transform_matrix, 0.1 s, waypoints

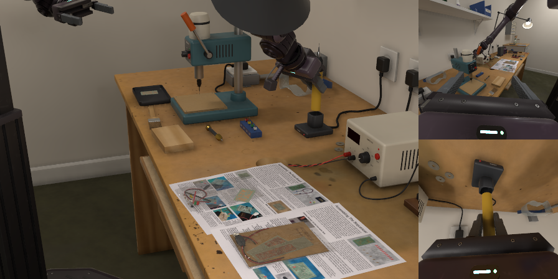R 472 -572 127, 67 -26 -69, 36 93 0, 24. L 396 75 273, -17 -98 -7, -98 18 -11, 110. Camera -875 -1014 580, 80 45 -39, 48 -87 -2
right matrix: -0.646 0.360 0.673 0.472 0.251 0.933 -0.258 -0.572 -0.721 0.002 -0.693 0.127; gripper: 0.024
left matrix: -0.116 -0.978 -0.173 0.396 -0.051 0.179 -0.982 0.075 0.992 -0.105 -0.070 0.273; gripper: 0.110

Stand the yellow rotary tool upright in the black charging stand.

right matrix: -0.646 0.359 0.674 0.472 0.250 0.933 -0.258 -0.572 -0.721 0.002 -0.693 0.122; gripper: 0.000
left matrix: -0.117 -0.978 -0.173 0.396 -0.050 0.179 -0.983 0.075 0.992 -0.106 -0.070 0.273
